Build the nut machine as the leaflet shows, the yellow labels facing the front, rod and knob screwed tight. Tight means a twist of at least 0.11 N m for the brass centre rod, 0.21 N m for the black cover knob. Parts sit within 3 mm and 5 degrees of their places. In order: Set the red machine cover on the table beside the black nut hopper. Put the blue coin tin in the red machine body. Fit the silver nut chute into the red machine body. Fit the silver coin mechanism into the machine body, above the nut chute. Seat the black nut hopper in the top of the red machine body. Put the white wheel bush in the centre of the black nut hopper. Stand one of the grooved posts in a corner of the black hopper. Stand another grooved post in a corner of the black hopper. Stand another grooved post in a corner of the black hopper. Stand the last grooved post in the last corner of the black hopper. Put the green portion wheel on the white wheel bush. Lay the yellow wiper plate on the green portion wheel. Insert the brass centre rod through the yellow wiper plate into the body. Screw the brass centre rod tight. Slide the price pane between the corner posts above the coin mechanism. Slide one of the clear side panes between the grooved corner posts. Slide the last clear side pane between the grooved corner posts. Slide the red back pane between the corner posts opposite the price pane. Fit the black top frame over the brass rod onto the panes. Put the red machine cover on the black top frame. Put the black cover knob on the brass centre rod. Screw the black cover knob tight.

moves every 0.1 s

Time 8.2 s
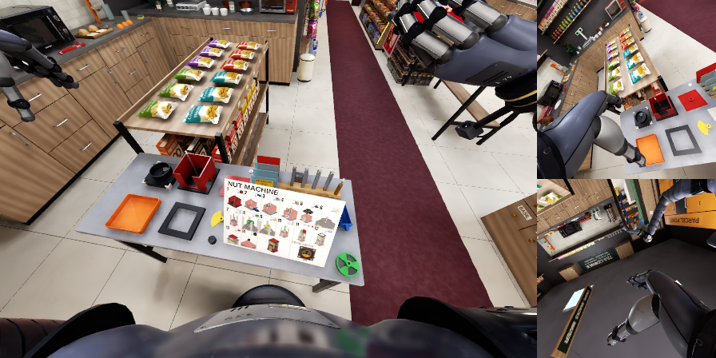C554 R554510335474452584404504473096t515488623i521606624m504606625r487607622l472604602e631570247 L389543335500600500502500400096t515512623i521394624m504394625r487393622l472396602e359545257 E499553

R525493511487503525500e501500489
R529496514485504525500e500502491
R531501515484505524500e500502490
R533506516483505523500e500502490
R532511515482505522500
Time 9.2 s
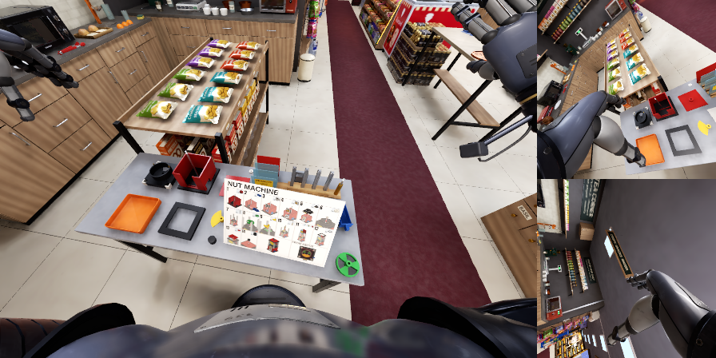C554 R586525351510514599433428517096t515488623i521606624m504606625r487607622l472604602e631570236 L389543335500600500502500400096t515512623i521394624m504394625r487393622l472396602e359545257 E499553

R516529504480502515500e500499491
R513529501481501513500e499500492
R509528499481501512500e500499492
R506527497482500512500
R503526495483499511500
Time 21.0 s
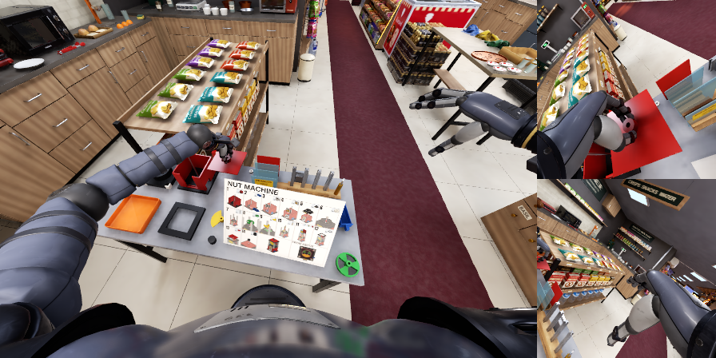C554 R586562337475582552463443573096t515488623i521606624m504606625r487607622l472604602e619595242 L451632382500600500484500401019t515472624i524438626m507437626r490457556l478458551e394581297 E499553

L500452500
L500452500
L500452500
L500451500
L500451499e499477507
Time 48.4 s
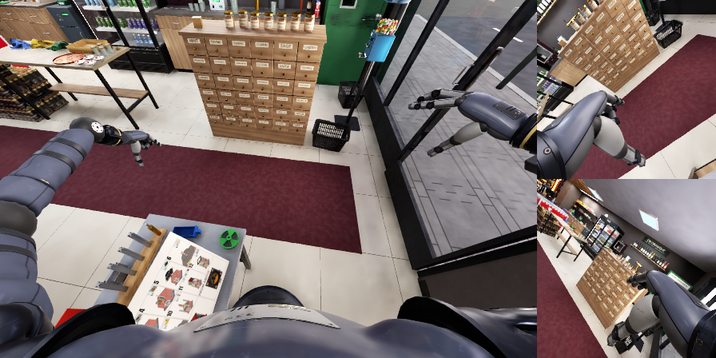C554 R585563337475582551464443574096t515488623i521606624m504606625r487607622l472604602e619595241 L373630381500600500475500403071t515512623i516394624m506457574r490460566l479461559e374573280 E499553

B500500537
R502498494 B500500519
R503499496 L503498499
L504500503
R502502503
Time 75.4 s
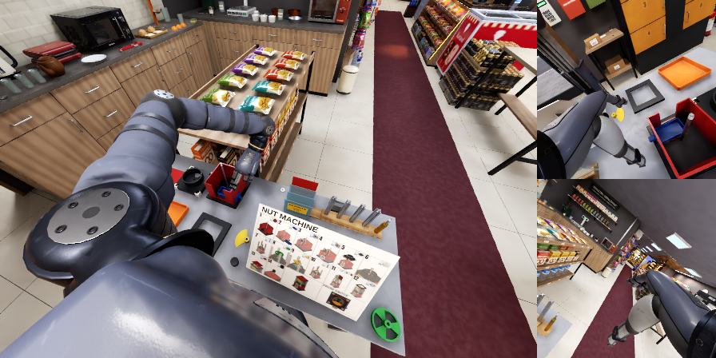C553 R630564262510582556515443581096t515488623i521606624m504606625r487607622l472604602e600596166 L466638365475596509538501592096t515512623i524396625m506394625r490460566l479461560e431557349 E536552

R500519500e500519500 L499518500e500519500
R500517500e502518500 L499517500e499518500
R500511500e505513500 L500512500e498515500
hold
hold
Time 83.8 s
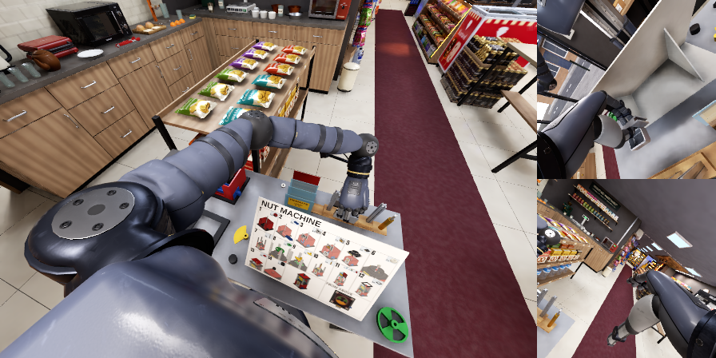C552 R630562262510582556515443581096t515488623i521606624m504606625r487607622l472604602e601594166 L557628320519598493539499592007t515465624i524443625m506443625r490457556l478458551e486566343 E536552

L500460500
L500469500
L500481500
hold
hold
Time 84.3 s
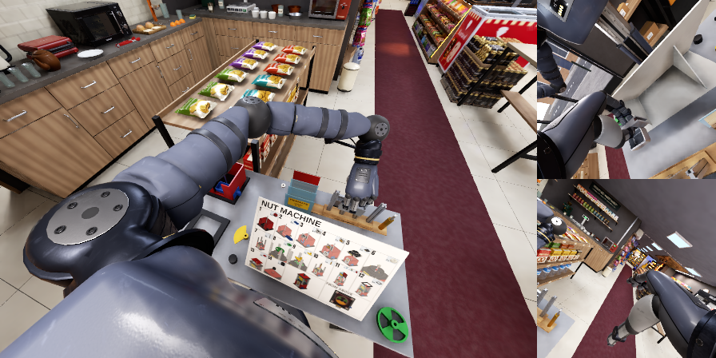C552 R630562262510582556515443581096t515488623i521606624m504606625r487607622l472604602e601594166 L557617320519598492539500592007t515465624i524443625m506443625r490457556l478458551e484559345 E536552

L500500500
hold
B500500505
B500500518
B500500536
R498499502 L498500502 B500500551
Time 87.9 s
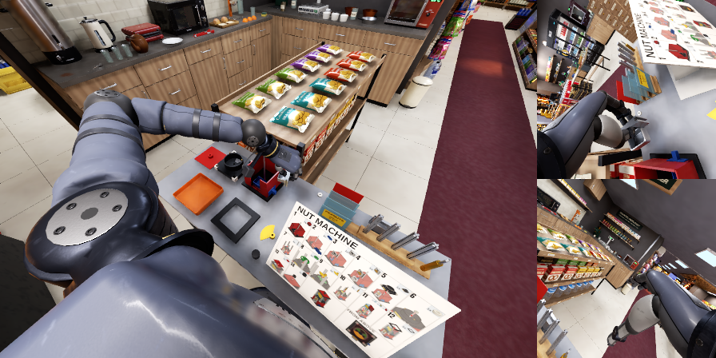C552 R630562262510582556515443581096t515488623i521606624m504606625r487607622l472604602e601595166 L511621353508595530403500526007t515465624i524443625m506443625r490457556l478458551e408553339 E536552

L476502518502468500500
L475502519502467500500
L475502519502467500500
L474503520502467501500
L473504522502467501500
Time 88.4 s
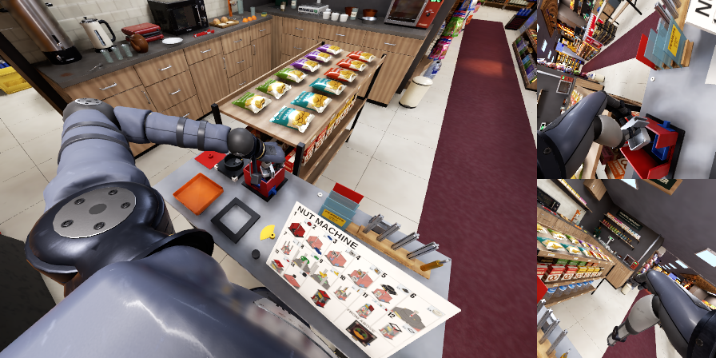C552 R630562262510582556515443581096t515488623i521606624m504606625r487607622l472604602e601594166 L496622363488594532406500466007t515465624i524443625m506443625r490457556l478458551e402555334 E536552

L471506523502468501500
L471511523502469502500
L478522517502473502500
L488531510501480502500e517510511
L495530504500489501500
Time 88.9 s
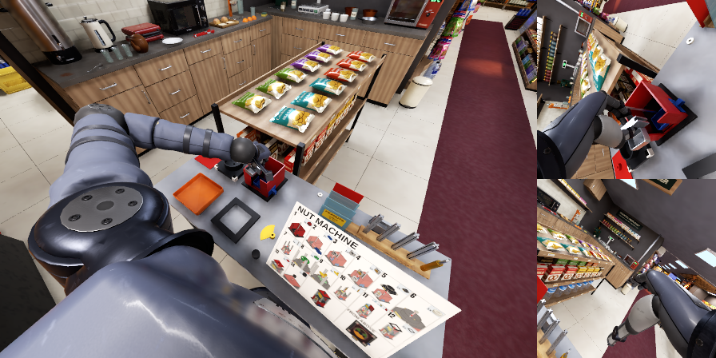C552 R630562262510582556515443581096t515488623i521606624m504606625r487607622l472604602e601594166 L483632373472593524436500423007t515465624i524443625m506443625r490457556l478458551e405558336 E536552

L499522501
L500513499
L500504499
hold
hold
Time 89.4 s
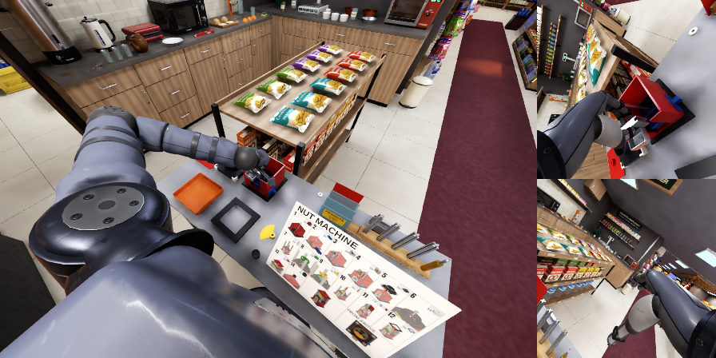C552 R630562262510582556515443581096t515488623i521606624m504606625r487607622l472604602e601594166 L483638373471593523438500421007t515465624i524443625m506443625r490457556l478458551e407560337 E536552

L501500501501499501500
L501500502501499502500
L501502502
L500505501
L500507500
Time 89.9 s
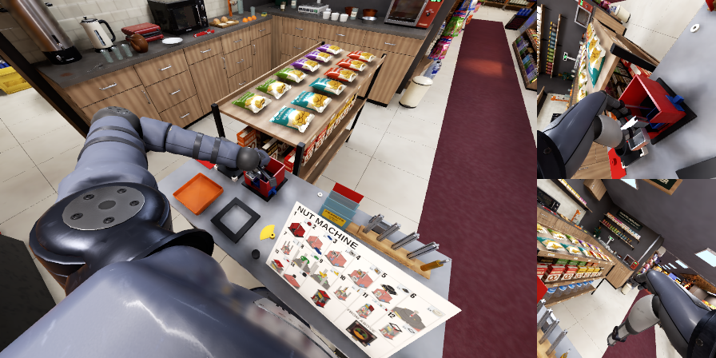C553 R630562262510582556515443581096t515488623i521606624m504606625r487607622l472604602e601594166 L483639373469592523439499421007t515465624i524443625m506443625r490457556l478458551e408561338 E536552

L500507500
L501505498
L503502497
L502500499498500498500
L499500501497500496500
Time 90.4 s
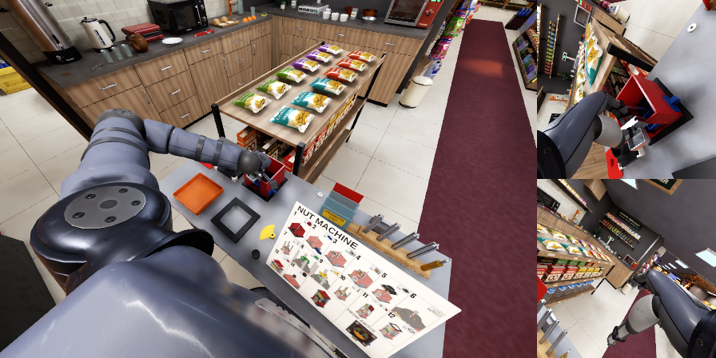C553 R630562262510582556515443581096t515488623i521606624m504606625r487607622l472604602e601594166 L483642373470593522439499421007t515465624i524443625m506443625r490457556l478458551e409562338 E536552

L497500501496500495500
L497500501495500495500
L497500502496500494500
L497500502496500494500
L498501502497500496500
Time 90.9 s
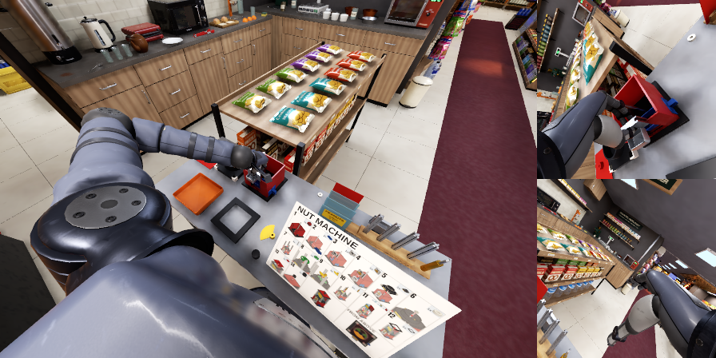C553 R630562262510582556515443581096t515488623i521606624m504606625r487607622l472604602e601594166 L482642374480597515439499421007t515465624i524443625m506443625r490457556l478458551e404560335 E536552

L499501502498500498500
L499502501
L499502501
L499502500
hold
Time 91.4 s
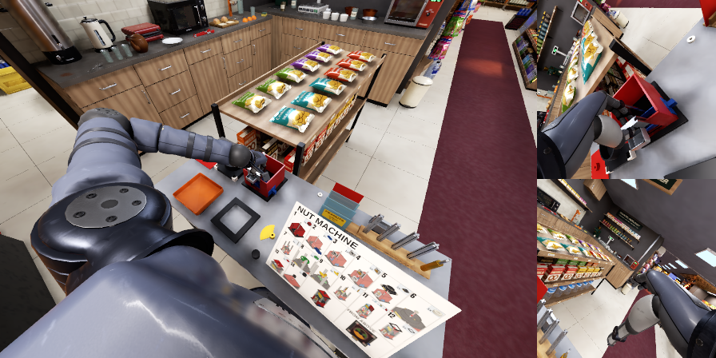C553 R630562262510582556515443581096t515488623i521606624m504606625r487607622l472604602e601594166 L482643374482597513439499421007t515465624i524443625m506443625r490457556l478458551e404560335 E536552

hold
Lt503480493i497511495
L500500500
L500504500501499500500
L500510499
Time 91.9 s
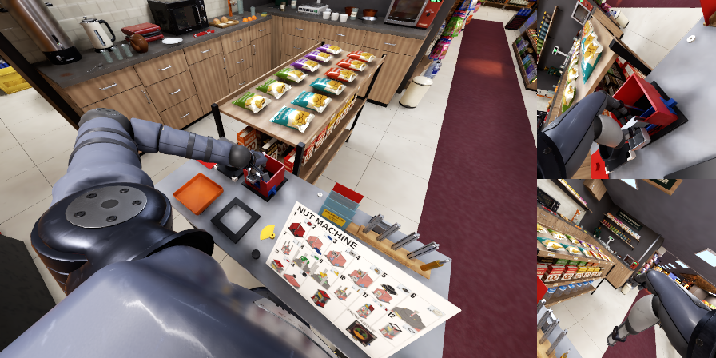C552 R630562262510582556515443581096t515488623i521606624m504606625r487607622l472604602e601594166 L482644374482597513439500421007t515465624i523443624m506443625r490457556l478458551e404561335 E536552

L500515499501499500500
L500519500
L500523500
L500526500
L500527500
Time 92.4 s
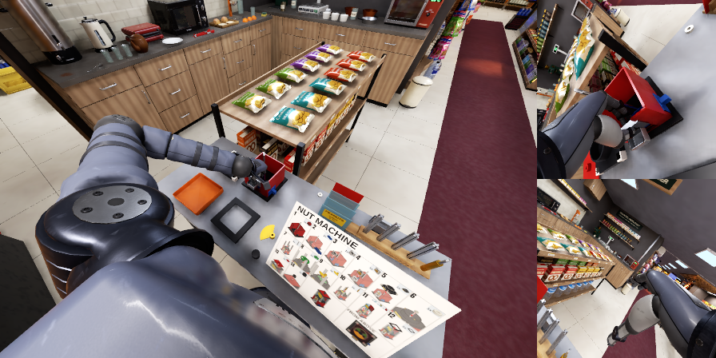C552 R630562262510582556515443581096t515488623i521606624m504606625r487607622l472604602e601594166 L482656374481597514440500420007t515465624i523443624m506443625r490457556l478458551e408566336 E536552

L500526500e511510504
L500522500
L500516501
L499509500
hold
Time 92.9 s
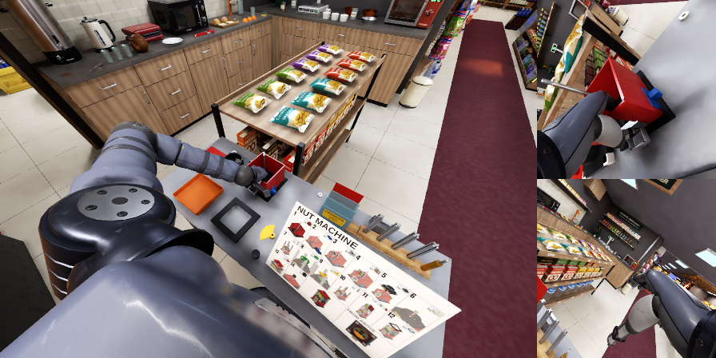C552 R630562262510582556515443580096t515488623i521606624m504606625r487607622l472604602e601594166 L482666374482597514440500420007t515465624i523444624m506443625r490457556l478458551e412570338 E536552

hold
Lt502479492i499510497
Lt502484495i499507498m500507497
L500500500t501495499i499503499m500502499
L500499500t500501500i499499499m500499500
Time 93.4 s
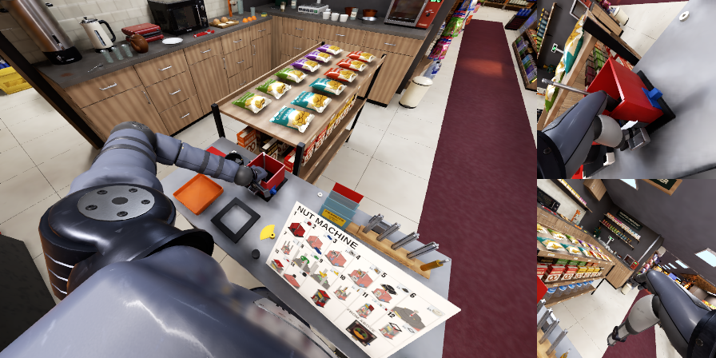C552 R630562262510582557515443580096t515488623i521606624m504606625r487607622l472604602e601594166 L482666374482597514440500420008t515466624i523443625m506443625r490457556l478458551e412570338 E536552

Lt500502500i500498500m500498500
Lt500503500i500497500m500497500
Lt500504500i500496500m500496500
Lt500505500i501494500m500493500r500502504l501502503
Li501494501m500494500r500501504l500501503
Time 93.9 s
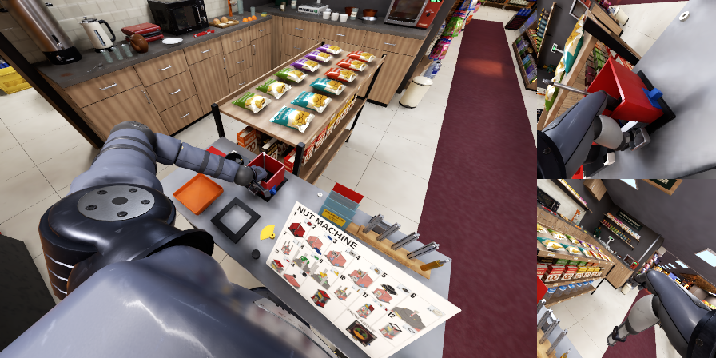C552 R630562262510582556515443581096t515488623i521606624m504606625r487607622l472604602e601594166 L482666374481597514440500420018t515471624i523438624m506437625r490458557l478459552e412570338 E536552

Lr500502507l500501504
L500498500r500500504
L500490500r500500503
L500480500i500499500r500500502l500500502
L499469500r500500502
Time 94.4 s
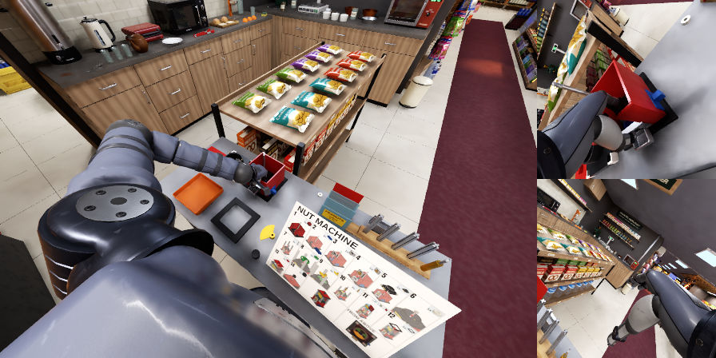C553 R630562262510582556515443581096t515488623i521606624m504606625r487607622l472604602e601594166 L482661374482597514440500420024t514473624i523434626m506434625r490459563l478460556e410568337 E536552

L500461499r500500502
L500456500l501500501
L500455500r500501501
L500454501r500501501
L500455500l500501501
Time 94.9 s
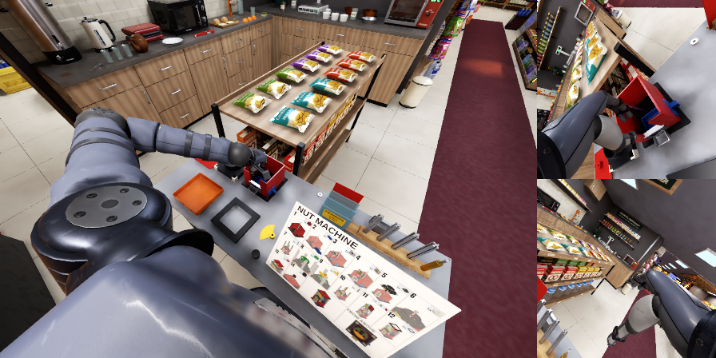C552 R630562262510582556515443581096t515488623i521606624m504606625r487607622l472604602e601594166 L482638374482597514440500420025t514473624i523433625m506433625r490460566l478460558e402559334 E536552

L500457500
L500461500
L500470500l501500501
L500479500
L500489500
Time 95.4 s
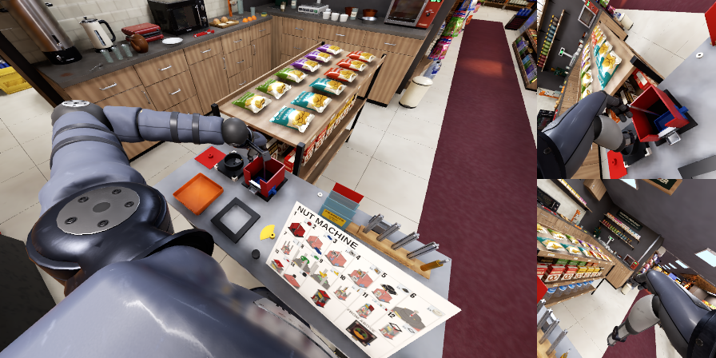C552 R630562262510582556515443581096t515488623i521606624m504606625r487607622l472604602e601594166 L482619374482597514440500420025t514473624i523433625m506433625r490460566l479461559e398554332 E536552

hold
hold
hold
B500500495
B500500487
B500500477
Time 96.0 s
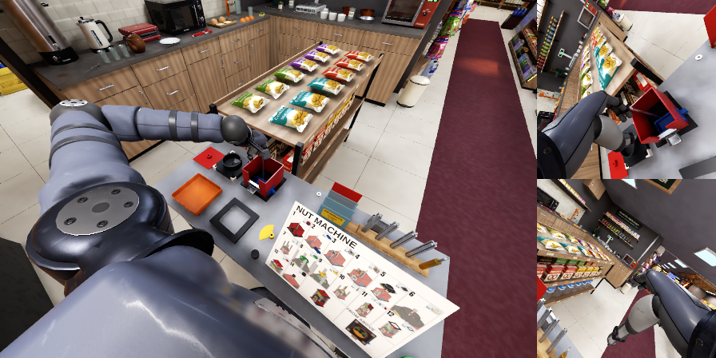C553 R630562262510582556515443581096t515488623i521606624m504606625r487607622l472604602e601594166 L482618374482597514440500420025t514473624i523433626m506433625r490460566l479460559e398554331 E536552

R501500499 L502500500 B500500468
B500500459
R501500498 B500500451
B500500444
B500500438
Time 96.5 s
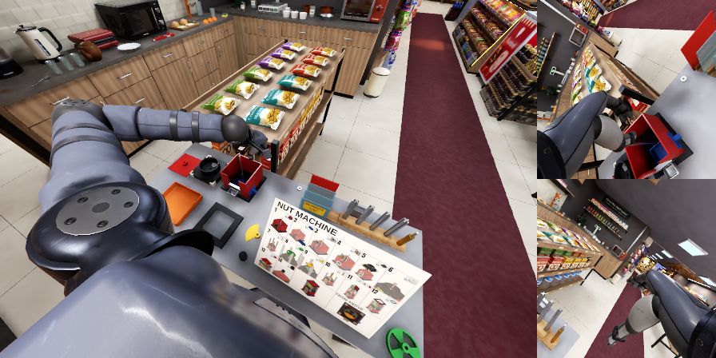C553 R630562261510582556515443581096t515488623i521606624m504606625r487607622l472604602e601594166 L482618374482597514440500420025t514473624i523433625m506433625r490460566l479460559e398554331 E536552

L501499500 B500500432
Le501495502 B500500427
B500500424
R500500499 B500500422
L500500499 B500500420
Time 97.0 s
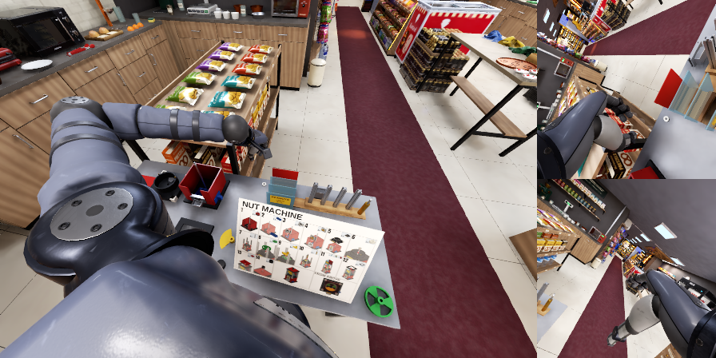C553 R630562261510582556515443581096t515488623i521606624m504606625r487607622l472604602e601595166 L482618374482597514440500420025t514473624i523433625m506433625r490460566l479460559e399553332 E536552

L500500499 B500500419
B500500420
B500500422
B500500425
B500500429
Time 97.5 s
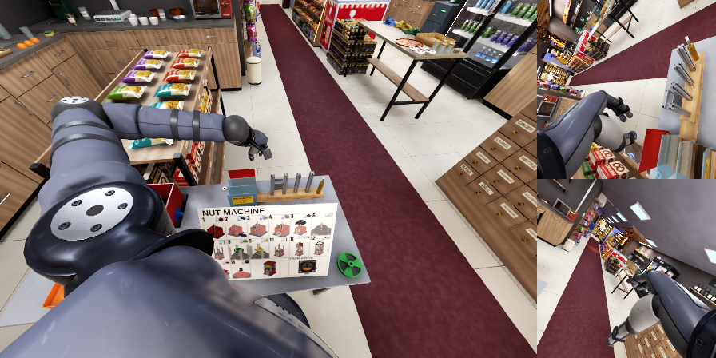C553 R630562261510582557515443580096t515488623i521606624m504606625r487607622l472604602e600595166 L483618374481597514440500420025t514473624i523433625m506433625r490460566l479460559e399553332 E536552

L499500500 B500500435
B500500441
B500500448
R499500501 L499500500 B500500455
B500500463
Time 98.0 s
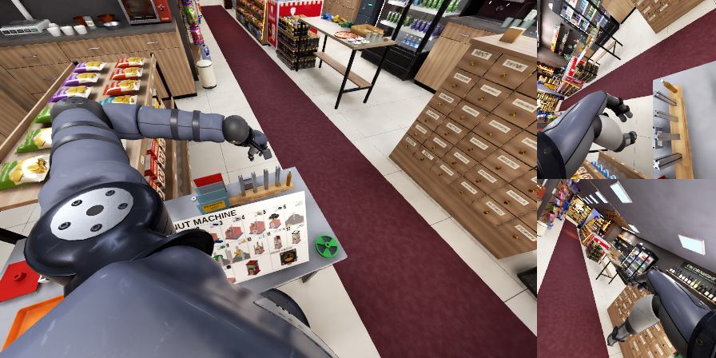C552 R630562261510582557515443580096t515488623i521606624m504606625r487607622l472604602e601595166 L482618374481597514440500420025t514473624i523433625m506433625r490460566l479460559e399553332 E536552

L499500500 B500500472
B500500481
R500500501 L499500500 B500500491
R499500502 L498500500
hold
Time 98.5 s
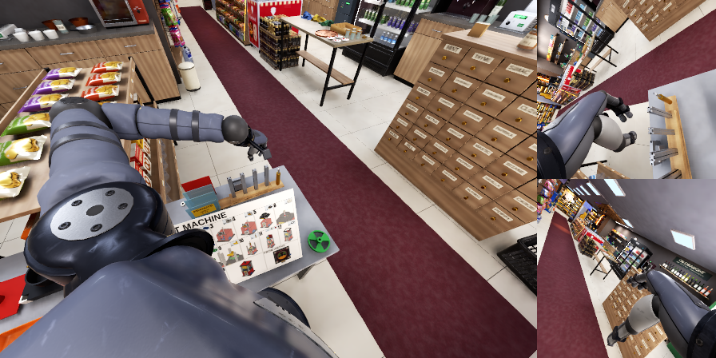C552 R630562262510582556515443581096t515488623i521606624m504606625r487607622l472604602e601595166 L482618374481597514440500420025t514473624i523433625m506433625r490460566l479460559e398553332 E536552

hold
hold
hold
L495502502500505500500t501502500i500499500m500498500
L489504504499510499500
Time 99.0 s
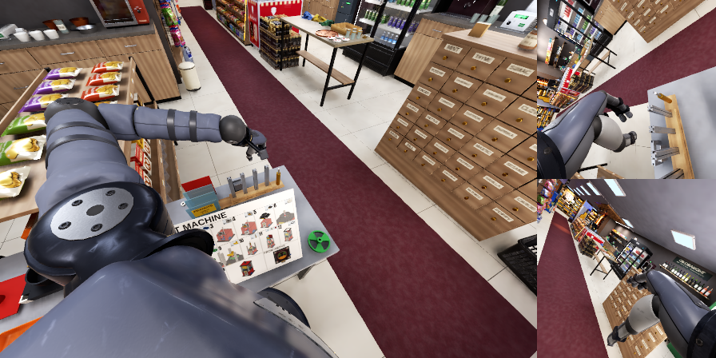C552 R630562262510582556515443581096t515488623i521606624m504606625r487607622l472604602e600594166 L480619375482597515436500423026t515474624i523433626m506432625r490460566l479460559e397552331 E536552

L485506504498517498500t500501500i500499500
L484506504498523498500
L485506504498525498500
L486506504497525498500
L487505505497525499500
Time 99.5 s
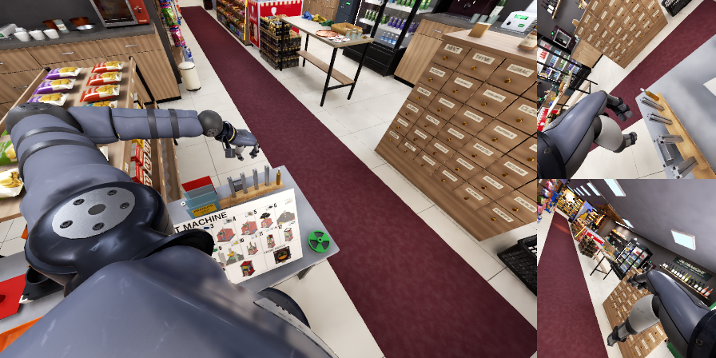C552 R630562262510582556515443581096t515488623i521606624m504606625r487607622l472604602e601594166 L473622377492598516410499457028t515475624i523432626m506432625r490460566l479460559e389550323 E536552

L488504506498525499500
L488504505498526499500
L487505504497527499500
L487505504496529499500
L488505505496531500500
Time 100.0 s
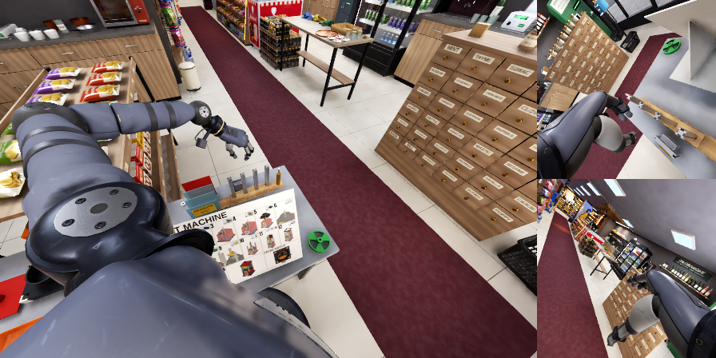C552 R630562262510582557515443580096t515488623i521606624m504606625r487607622l472604602e601594166 L466625380501599512400500507028t515475624i523432626m506432625r490460566l479460559e390551324 E536552

L489505506497531500500
L488505505497531500500
L487506505497531501500
L487507505497531502500e526506522
L488509505497531503500e529505522
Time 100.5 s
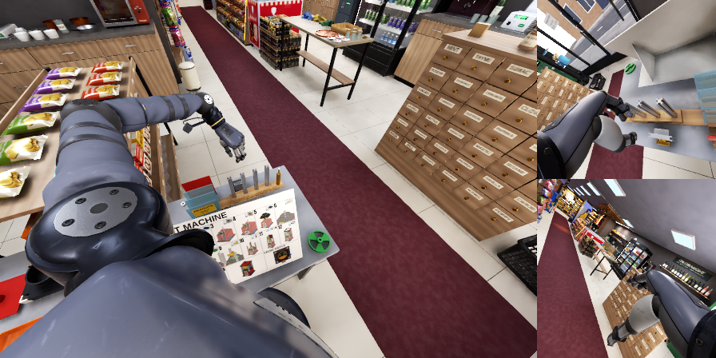C552 R630562262510582556515443580096t515488623i521606624m504606625r487607622l472604602e601594166 L459628382504600505421501561028t515475624i523432626m506432625r490460566l479460559e401554334 E536552

L490512505498531504500
L493517503498531504500
L496521502498527503500
L498525501499520503500
L500531500500511502500
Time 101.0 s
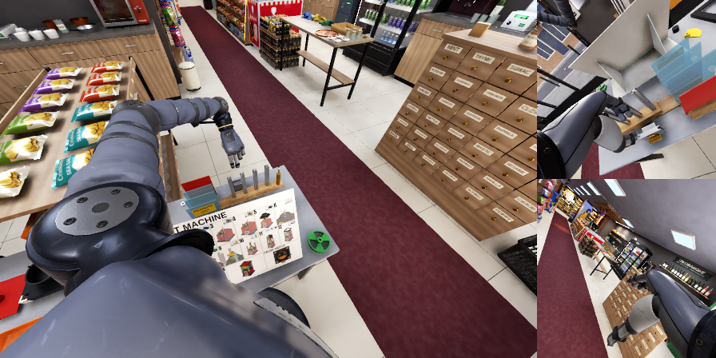C553 R630562262510582556515443581096t515488623i521606624m504606625r487607622l472604602e601594166 L456639383501600500457501590028t515475624i523432626m506432625r490460566l479460559e417560343 E536552

L500536499500504501500
L499538500
L500536500e518517503
L500530500
L500522500
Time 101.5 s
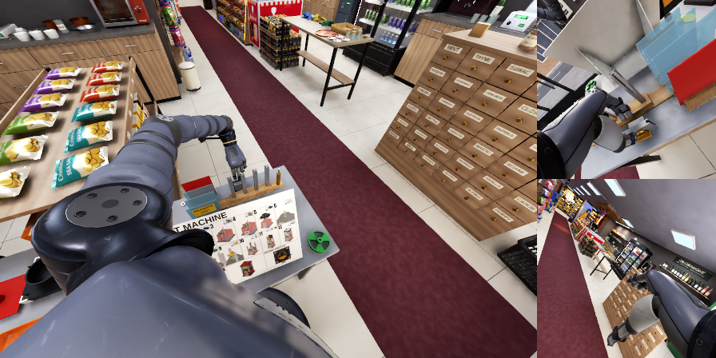C553 R630562262510582556515443581096t515488623i521606624m504606625r487607622l472604602e601595166 L456658383500600500459501591028t515475624i523432626m506432625r490460566l479460559e427570344 E536552

L500511500
L500503500
hold
hold
L502506500500503501500
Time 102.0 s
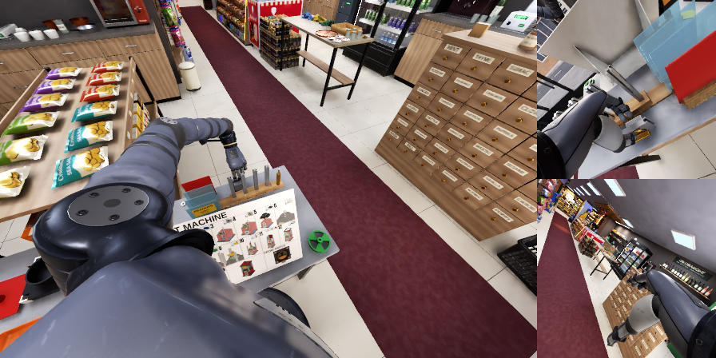C552 R630562262510582556515443581096t515488623i521606624m504606625r487607622l472604602e601595166 L456660383500600500459500591028t515475624i523432626m506432625r490460566l479460559e428572345 E536552

L504512500500505501500
L503513500
L501510501
L500507500
L499505500
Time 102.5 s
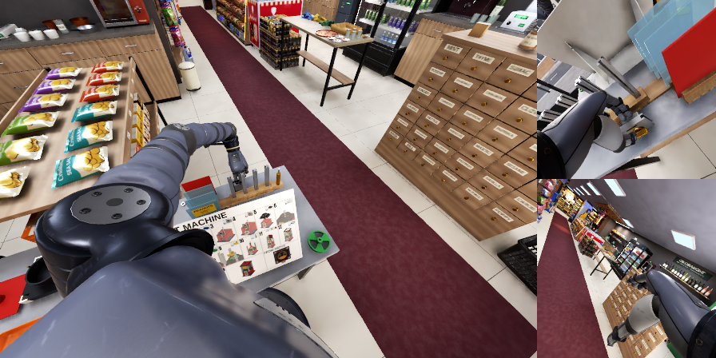C552 R630562262510582556515443581096t515488623i521606624m504606625r487607622l472604602e601595166 L457666383500600500463500593028t515475624i523432626m506432625r490460566l479460559e434577345 E536552

hold
hold
hold
Lt500495500i500505500m500505500
hold
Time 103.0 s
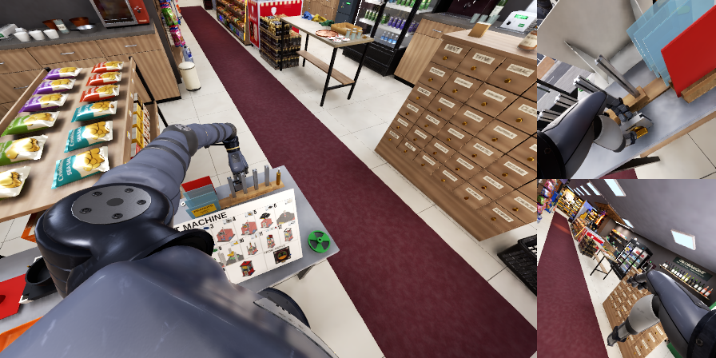C552 R630562262510582556515443581096t515488623i521606624m504606625r487607622l472604602e601595166 L457666383500600500463500593023t515472624i524434626m506434625r490460566l479460559e435577345 E536552

Lt500495500i500506500m500505500
Lt500496500i500506500m500505500
Lt500496500i500506500m500505500
Lt500496500i500506500m500505500
L500500500t500495500i500500499m500505500
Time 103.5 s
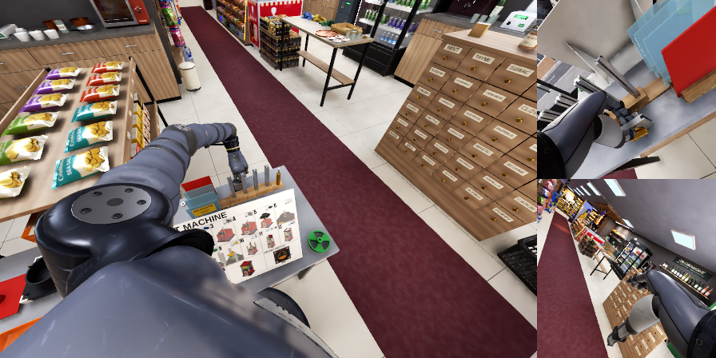C552 R630562262510582556515443581096t515488623i521606624m504606625r487607622l472604602e601595166 L457666383500600500463500593010t515467625i524442626m506441626r490460566l479460559e435577345 E536552

Lt500500499m500505500
Lt500495499i499505499m500502499
Lt501486495i499510498m500506496r500500498l500500498
Lt502477492i498513496m499509495r500500497
Lt503477491m499510495r500500497l501500497
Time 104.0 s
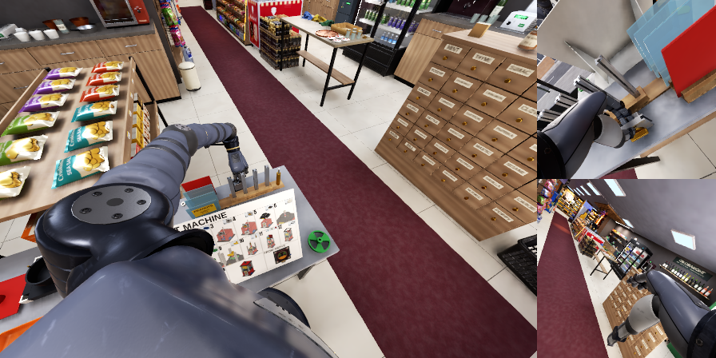C552 R630562262510582556515443581096t515488623i521606624m504606625r487607622l472604602e601595166 L457666383500600500463500593007t515465624i524443626m506443625r490460564l479460558e435577345 E536552

Lt503477491i497512495r500500497
Lr500500497l501500498
Lr500500497l500500498
Li498513495r500500497l500500498
hold
L500495500r500499497l500499498
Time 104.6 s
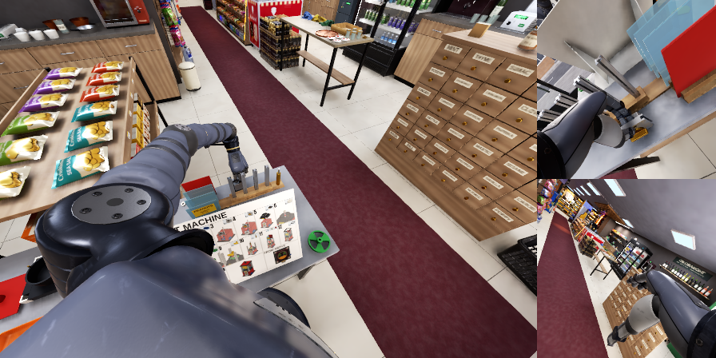C552 R630562262510582556515443581096t515488623i521606624m504606625r487607622l472604602e601595166 L457666383499600500463500593006t515465624i524443626m506443625r490460560l479460554e435577345 E536552

L500485500
L500473500
L500462499r500499499l500499498e477474502
L500456499e477471500
L500453499e479474499
